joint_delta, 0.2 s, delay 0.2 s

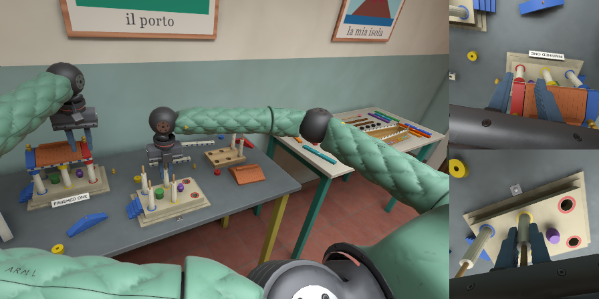R joints 92 -12 -90 75 -88 89 -102, 657 413 93, 0 0 -100, 17 -98 0, 16. L joints 124 81 -113 100 96 -98 28, 665 660 211, 0 0 -100, -17 98 0, 32. Torso joints 469. Camera -58 411 651, 82 -23 -53, -21 -97 9

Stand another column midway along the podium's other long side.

R500500499502497497502520
